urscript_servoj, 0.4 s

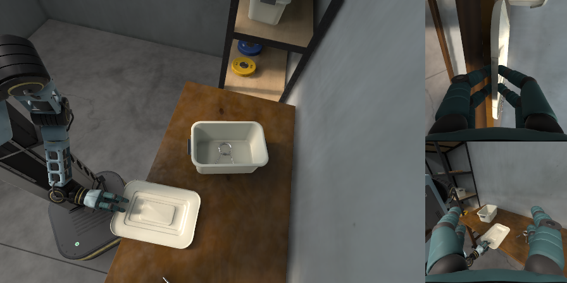R joints 0 57 13 138 132 -57 49, 336 -104 538, 9 99 -9, 99 -10 -7, 112, tips 19 -66 131, 19 66 131, -19 66 131, -19 -66 131. L joints -29 -5 -24 66 -109 -78 -43, 248 241 12, 65 73 -20, 13 15 98, 1, tips 19 7 131, 19 -10 131, -19 -10 131, -19 7 131. Torso joints 808. Camera 559 368 884, -38 32 -87, 52 85 8
servoj([0.0045, 0.9884, 0.2212, 2.4151, 2.2982, -0.9862, 0.8494]) # right
rq_move(0) # right
set_thumb([0.019, -0.066, 0.131]) # right
set_index([0.019, 0.066, 0.131]) # right
set_middle([-0.019, 0.066, 0.131]) # right
set_ring([-0.019, -0.066, 0.131]) # right
servoj([-0.5075, -0.0901, -0.4158, 1.1444, -1.9089, -1.3658, -0.7591]) # left
rq_move(253) # left
set_thumb([0.019, 0.007, 0.131]) # left
set_index([0.019, -0.010, 0.131]) # left
set_middle([-0.019, -0.010, 0.131]) # left
set_ring([-0.019, 0.007, 0.131]) # left
set_torso([0.808])

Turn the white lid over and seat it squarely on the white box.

servoj([-0.5222, -0.0784, -0.4187, 1.1875, -1.9270, -1.3856, -0.7793]) # left
rq_move(255) # left
set_thumb([0.019, -0.014, 0.117]) # left
set_index([0.019, 0.023, 0.109]) # left
set_middle([-0.019, 0.023, 0.109]) # left
set_ring([-0.019, -0.025, 0.108]) # left
